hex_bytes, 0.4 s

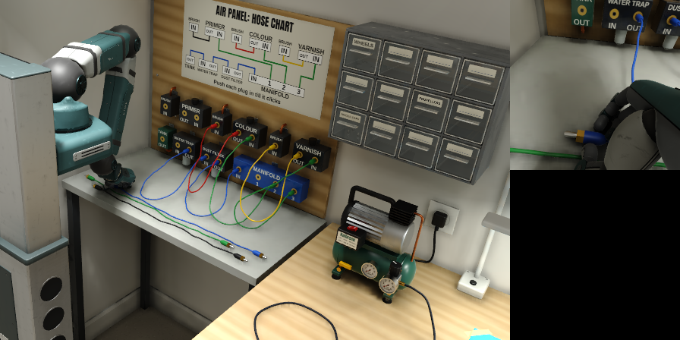R -377 899 1629, -39 83 40, 78 7 62, 11, tips 17 29 106, 18 65 107, 6 43 74. Camera 897, 4 43 90, 100 -10 0

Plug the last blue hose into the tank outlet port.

800800800800800800F4F80783B7FD8027C07FD800800800
